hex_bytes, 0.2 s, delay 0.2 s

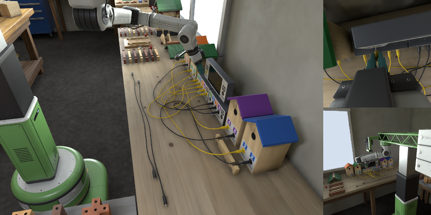R 215 572 1112, 42 91 8, 19 0 -98, 11. Base. Camera 712, 0 60 80, 100 0 0

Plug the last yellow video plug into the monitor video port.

86F80782F800800800FFF7FC801801
